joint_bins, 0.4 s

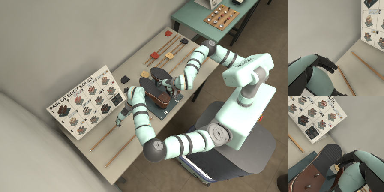R joints 117 16 -68 95 113 -129 143, 447 134 238, 0 -4 -100, 100 2 0, 74, tips 13 -4 105, 18 83 105, 4 83 105. L joints 122 87 -106 106 125 -127 173, 508 422 215, 3 -1 -100, 0 -100 1, 67, tips 13 0 105, 17 -79 105, 4 -79 106. Torso joints 158. Base. Camera 178 613 1158, 32 -35 -88, -74 -67 -1

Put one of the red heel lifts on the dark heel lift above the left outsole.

95 169 145 151 107 130 93 233 128 128 128 128 128 128 128 128 128 128 129 128 129 128 128 128 211 128 128 128 128 128 128 128 128 128 128 128 128 128
